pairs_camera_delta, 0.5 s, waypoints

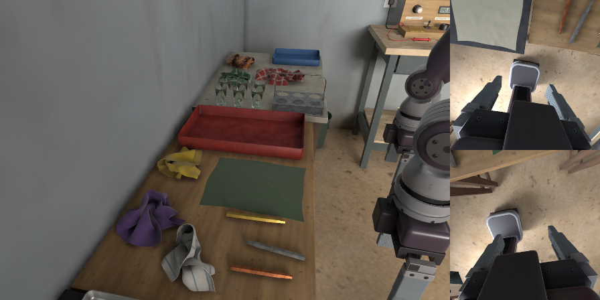R 416 47 771, 2 84 55, 26 -53 81, 94. L 245 171 457, 2 84 55, 26 -53 81, 94. Base. Camera 1419, -2 -84 -55

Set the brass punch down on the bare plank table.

R: position x=+0 y=+0 z=+1 rotation rx=-0.1 ry=+0.0 rz=+0.0 | L: position x=+0 y=-1 z=+1 rotation rx=-0.1 ry=+0.0 rz=+0.0 | base forward=+77 left=-106 turn_left=+0.0
